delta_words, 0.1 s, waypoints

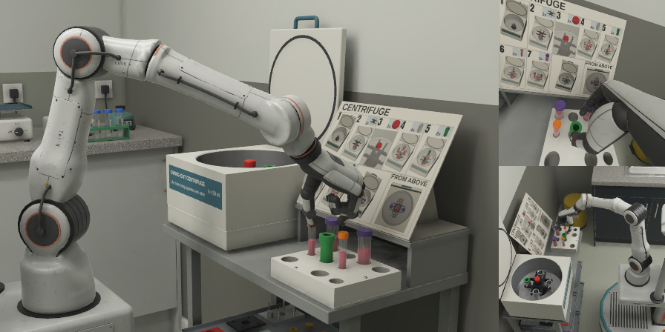R 172 386 1394, -8 94 34, 98 1 21, 25, tips 21 34 177, 21 100 178, 9 61 106, -14 57 94, -30 56 85. Base. Camera 531, 0 19 98, 100 0 0

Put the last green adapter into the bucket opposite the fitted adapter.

R right 1 cw 1 close 1t500500500i501500501m500500499r500500499l500500500 B500500500
